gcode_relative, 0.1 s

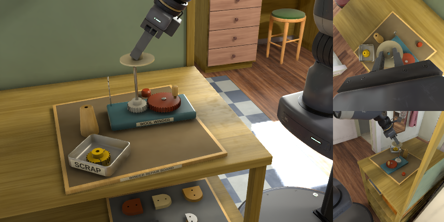R 598 -86 208, 46 -31 -83, -55 -83 0, 26. Base. Camera 846 663 499, -34 -80 -50, -92 40 -2

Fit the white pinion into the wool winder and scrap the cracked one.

G91 G1 X-1.1 Y-9.2 Z-1.5 A-0.1 B0.0 C-0.8 S20.3
